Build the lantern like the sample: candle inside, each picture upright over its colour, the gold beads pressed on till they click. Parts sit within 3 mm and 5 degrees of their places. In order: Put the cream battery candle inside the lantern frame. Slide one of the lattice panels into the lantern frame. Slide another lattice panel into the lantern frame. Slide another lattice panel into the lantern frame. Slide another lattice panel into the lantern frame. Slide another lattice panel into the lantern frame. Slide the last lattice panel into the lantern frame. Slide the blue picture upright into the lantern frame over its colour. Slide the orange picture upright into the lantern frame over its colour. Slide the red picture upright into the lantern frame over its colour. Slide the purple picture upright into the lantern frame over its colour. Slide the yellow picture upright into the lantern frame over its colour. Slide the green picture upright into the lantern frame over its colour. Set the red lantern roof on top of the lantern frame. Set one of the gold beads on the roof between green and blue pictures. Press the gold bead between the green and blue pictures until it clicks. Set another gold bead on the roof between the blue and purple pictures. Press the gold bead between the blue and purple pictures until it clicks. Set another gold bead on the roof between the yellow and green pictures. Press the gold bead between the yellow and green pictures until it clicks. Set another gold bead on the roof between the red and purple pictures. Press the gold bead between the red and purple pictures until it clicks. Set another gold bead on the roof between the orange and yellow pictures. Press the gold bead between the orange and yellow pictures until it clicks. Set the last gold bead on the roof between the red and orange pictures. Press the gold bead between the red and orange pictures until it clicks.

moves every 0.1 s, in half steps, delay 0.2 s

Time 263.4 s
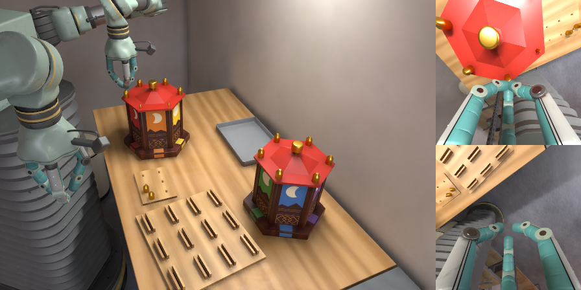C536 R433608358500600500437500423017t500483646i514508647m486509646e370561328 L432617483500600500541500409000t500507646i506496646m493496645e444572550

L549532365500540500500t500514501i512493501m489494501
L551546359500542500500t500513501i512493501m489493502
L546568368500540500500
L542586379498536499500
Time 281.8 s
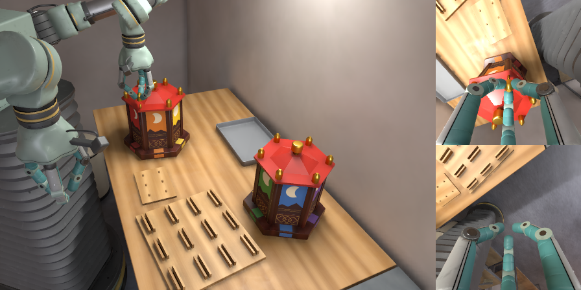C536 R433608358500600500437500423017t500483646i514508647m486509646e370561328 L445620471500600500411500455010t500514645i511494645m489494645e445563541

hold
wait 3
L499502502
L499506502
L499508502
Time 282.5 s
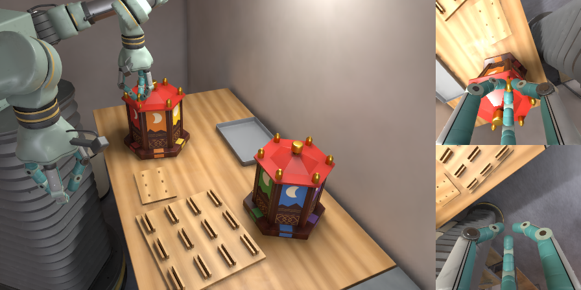C536 R433608358500600500437500423017t500483646i514508647m486509646e370561328 L444621470500600500411500455010t500514645i511494645m489494645e445564541

L499510502
L497510501
L497510501
L497510503
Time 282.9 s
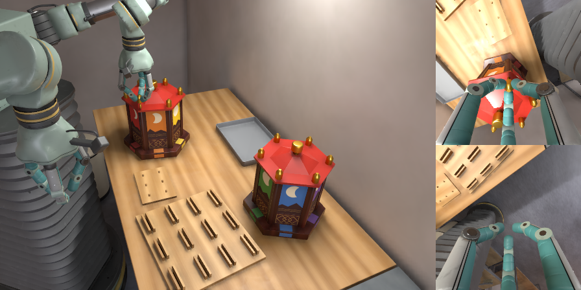C536 R433608358500600500437500423017t500483646i514508647m486509646e370561328 L445623470500600500411500455010t500514645i511494645m489494645e446565541

L497510503
L497510501
L499510502
L497512501
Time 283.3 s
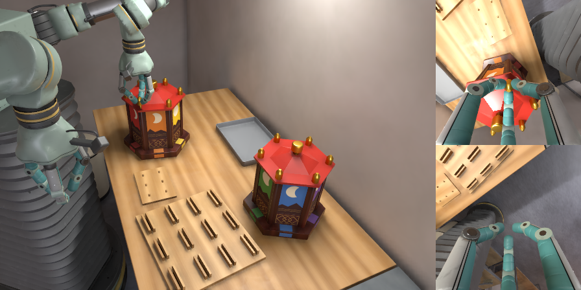C536 R433608358500600500437500423017t500483646i514508647m486509646e370561328 L444624470500600500411500455010t500514645i511494645m489494645e446566541

L497510501
L497506501
Li475516480m526515481
L497500501
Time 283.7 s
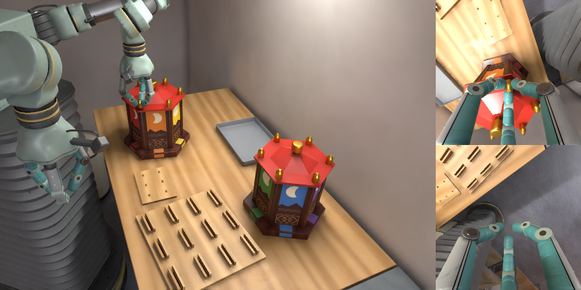C536 R433608358500600500437500423017t500483646i514508647m486509646e370561328 L445626470500600500411500455010t500514645i511494645m488494645e446567541

hold
hold
Lt500489494i486509491m514508492
Lt500501500i499500500m501500500
Lt500502500i501499500m499499500
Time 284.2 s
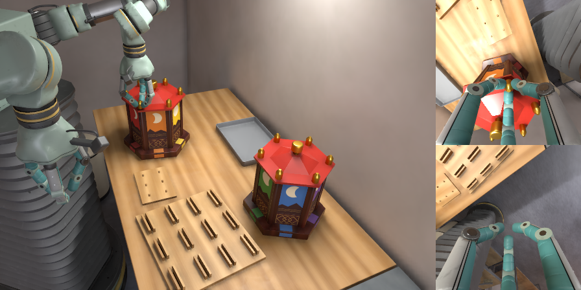C536 R433608358500600500437500423017t500483646i514508647m486509646e370561328 L445627470500600500411500455011t500514645i511494645m488494645e446567541

Lt500503500i502499500m498499500
Li502499500m498499500
Lt500502500
Lt500500499i501500500
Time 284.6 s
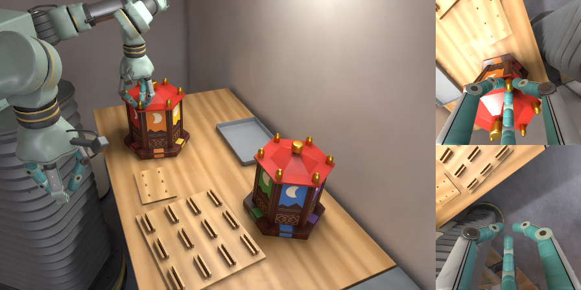C536 R433608358500600500437500423017t500483646i514508647m486509646e370561328 L445627470500600500411500455017t500517645i513492646m486492646e446567541

Lt500499500
L497492501t500501501i503499500m499499500
L497482501t500502501i503498500m498499500
L497472503t500498501i497502501m503501501
L497468503i497502501m503501501
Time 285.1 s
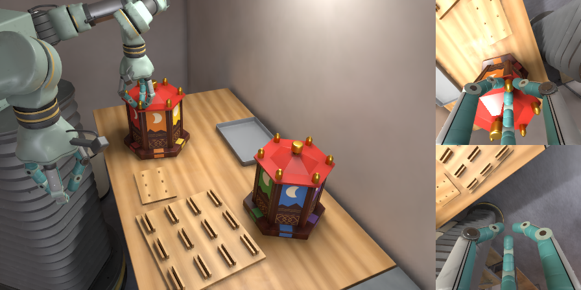C536 R433608358500600500437500423017t500483646i514508647m486509646e370561328 L444626470500600500411500455020t500518646i515491646m485491646e446567541

L497472503m503502501
L497482501t500496501i495503500m504503500
L497494501t500496501i495503500m505503500
L497508501t500495500i495503500m505503500
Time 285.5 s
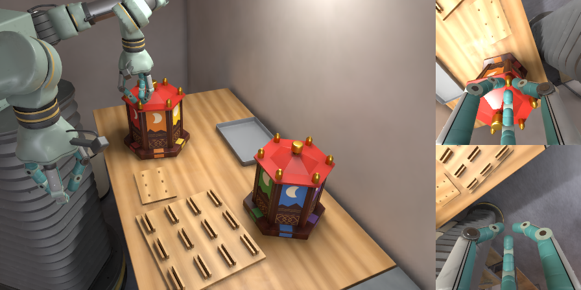C536 R433608358500600500437500423017t500483646i514508647m486509646e370561328 L444622471500600500411500455014t500516646i513493647m487492647e446564541

L497518501t500494500i495503500m505503500
L497524501t500494500i494503500m505503500
L497524501t500495500i499501500m503502500
L497528503t500494497i491505495m509505495
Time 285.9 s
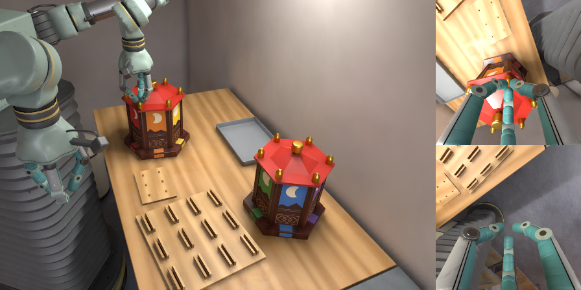C536 R433608358500600500437500423017t500483646i514508647m486509646e370561328 L444623470500600500411500455002t500509647i507496647m491495648e446565541

L497530503
hold
Lt500495497m510506494
Lt500494497i490506494m511506494
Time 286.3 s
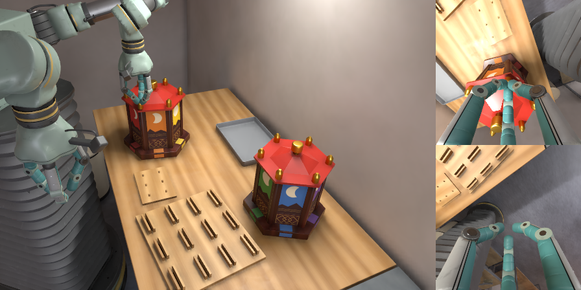C536 R433608358500600500437500423017t500483646i514508647m486509646e370561328 L444624470501600499411501455003t500508646i508495647m490495647e446566541

Lt500493496i489507493m513507493
Li488507493m514508493
L497522503t500492496i486508492m515508492
L497512503t500491495i485509491m516509491
L497498503
L497470503t500489494i483510489m518510489
L495438502
L482410498
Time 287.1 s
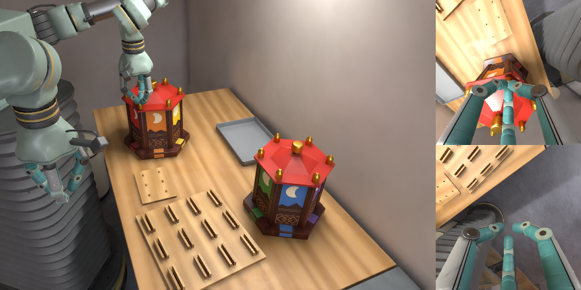C536 R433608358500600500437500423017t500483646i514508647m486509646e370561328 L444624470500600500411500455002t500507646i508495647m491495647e446565541

L461402490t500493496i488508492m513508492
L431418479t500500498i495504495m506504495
L408440471t500512501i508496499m492496499
L399460468t500520501i517490500m483490500
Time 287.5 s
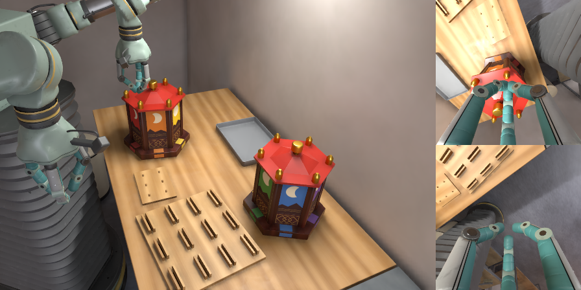C536 R433608358500600500437500423017t500483646i514508647m486509646e370561328 L440609469500600500411500455000t500506645i506497646m494496646e443556539

L403472469501500503500t500520502i518489501m483490501
L421480478i514492502
L443486486
L466492494
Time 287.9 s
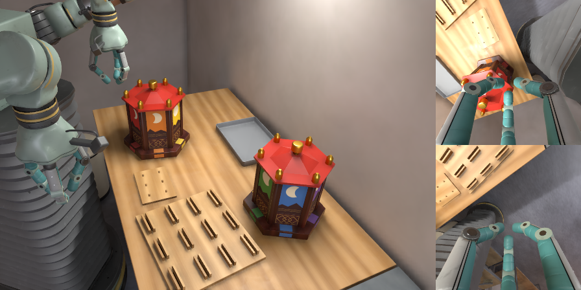C536 R433608357500600500437500423017t500483646i514508647m486509646e370561328 L426604464500600500411500455032t500525646i520488646m480488646e444552530

L484496498
hold
hold
hold
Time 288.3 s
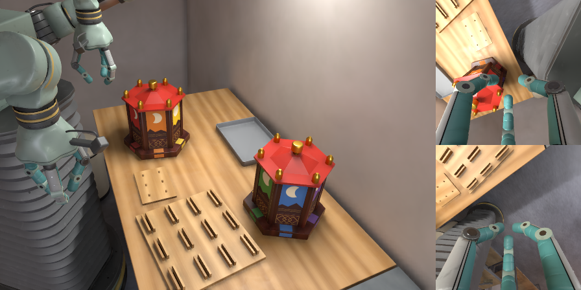C536 R433608358500600500437500423017t500483646i514508647m486509646e370561328 L420603462499600500411499455040t500528646i524486647m476486646e444551528

hold
hold
hold
hold
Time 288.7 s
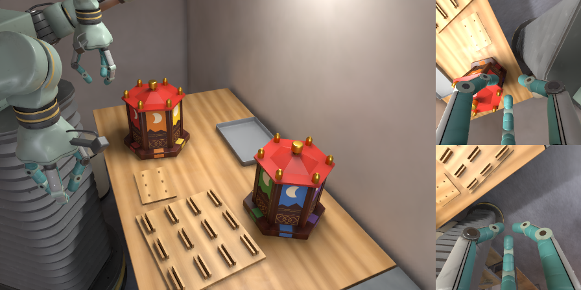C536 R433608358500600500437500423017t500483646i514508647m486509646e370561328 L420603462499600500411499455040t500528646i524486647m476486646e444551528

hold
hold
hold
hold
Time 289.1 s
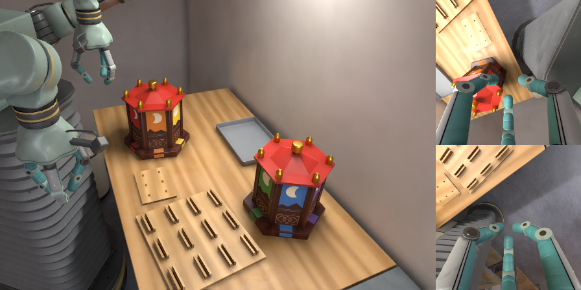C536 R433608358500600500437500423017t500483646i514508647m486509646e370561328 L420603462499600500411499455040t500528646i524486647m476486646e444551528

done
